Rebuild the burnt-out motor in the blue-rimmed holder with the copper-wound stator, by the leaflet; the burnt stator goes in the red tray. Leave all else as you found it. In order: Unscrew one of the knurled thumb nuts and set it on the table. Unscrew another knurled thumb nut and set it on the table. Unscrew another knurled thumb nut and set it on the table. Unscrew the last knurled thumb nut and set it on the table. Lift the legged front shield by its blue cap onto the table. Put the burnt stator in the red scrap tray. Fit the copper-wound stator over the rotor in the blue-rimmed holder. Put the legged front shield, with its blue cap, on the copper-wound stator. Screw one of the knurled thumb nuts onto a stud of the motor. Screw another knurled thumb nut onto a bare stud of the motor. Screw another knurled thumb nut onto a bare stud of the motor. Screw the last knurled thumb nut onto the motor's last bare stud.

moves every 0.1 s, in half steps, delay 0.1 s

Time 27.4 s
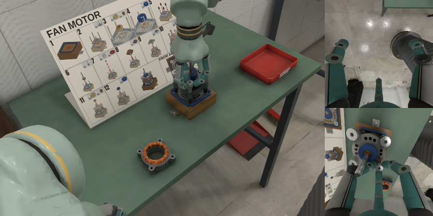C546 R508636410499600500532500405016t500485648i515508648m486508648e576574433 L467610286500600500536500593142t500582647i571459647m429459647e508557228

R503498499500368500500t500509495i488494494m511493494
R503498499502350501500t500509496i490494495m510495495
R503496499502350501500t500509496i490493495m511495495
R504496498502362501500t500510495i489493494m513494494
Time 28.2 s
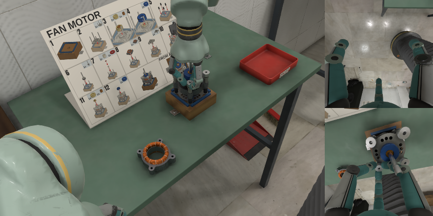C546 R508636409500600500600500493014t500486647i513508647m486507646e576570432 L467610286500600500536500593142t500582647i571459647m429459647e508557228

Rt500509496i491493495m511495495
Rt500510495i490492494m513495494
Rt500508496i492494495m510496495
Rt500503499i497498499m503499499
R503498499500508500500t500499500i501500500m499500500
R503498499500542500500t500498500i502501500m498501500
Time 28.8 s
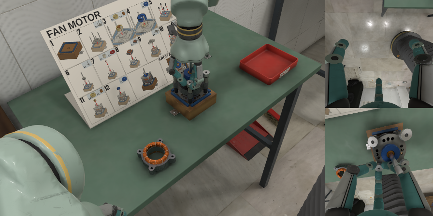C546 R508636409499600500600501496015t500485647i513509647m486507647e576570432 L467610286500600500536500593142t500582647i571459647m429459647e508557228

R503498499500582500500t500497500i503502500m497502500
R503498499499620502500
R503498499499642502500m499501500
R503498499497654501500i501500500m501500500
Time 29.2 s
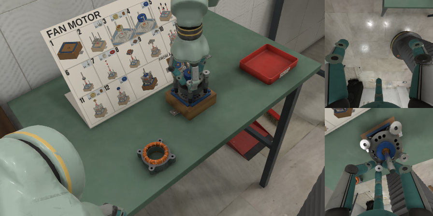C546 R508636409499600500593501462021t500482647i515510647m483509647e576571432 L467610286500600500536500593142t500582647i571459647m429459647e508557228

R503498499498650499500t500506499i496496499m505498499
R502496501498610499500t500507499m506498499
R503498499500556500500t500506500i496497500m505498500
R503498499500478500500t500503498i496499498m503498498
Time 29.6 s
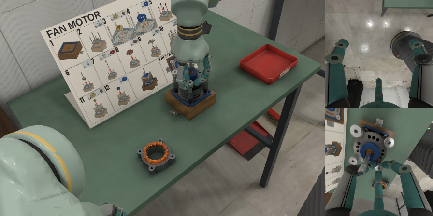C546 R508636410499600500539500408017t500485647i515508647m485509647e576574433 L467610286500600500536500593142t500582647i571459647m429459647e508557228

R503498499502414501500t500506496i491496495m507494495
R503498499502368501500t500510494i487494492m512492492
R501496498502350501500i488493493
R501496498500342500500i489492494
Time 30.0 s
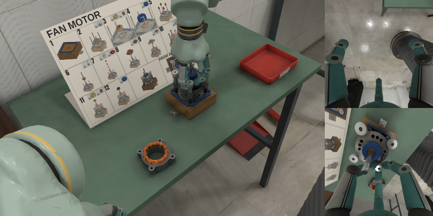C546 R508636410499600500563500422014t500486646i513509646m486507646e576573433 L467610286500600500536500593142t500582647i571459647m429459647e508557228

R501496498500348500500t500507497i492494496m510495496
R503496499500388500500t500502499i497498499m503498499
R503496499502444501500t500499500i501500500m499500500
R503496499500522500500t500498500i502501500m498501500
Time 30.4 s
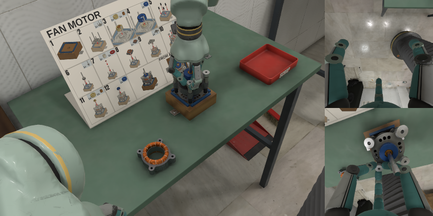C546 R508636410500600500600500496016t500485647i513510646m485507647e576570432 L467610286500600500536500593142t500582647i571459647m429459647e508557228

R503498499500588500500
R503498499500630500500
R503498499500650500500
R503498499500656500500t500498500i499500500m501500500
